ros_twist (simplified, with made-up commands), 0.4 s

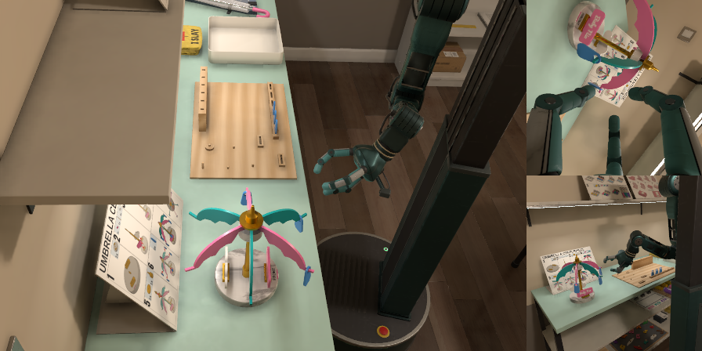R 264 282 257, 81 45 -38, 36 14 92, 54, tips 0 -40 153, 28 16 153, -28 16 153. Base. Camera 316 1183 1183, 8 -69 -72, -98 -19 7

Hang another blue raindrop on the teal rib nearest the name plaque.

twist: {linear: {x: 0.004, y: -0.003, z: -0.008}, angular: {x: 0.69, y: 1.14, z: -0.87}}
gripper: {position: 0.038}
thumb: {thumb_x: 0.000, thumb_y: 0.017, thumb_z: 0.000}
index: {index_x: -0.002, index_y: 0.000, index_z: 0.000}
middle: {middle_x: 0.003, middle_y: 0.000, middle_z: 0.000}
cmd_vel: {linear: {x: 0.000, y: 0.000}, angular: {z: 0.000}}
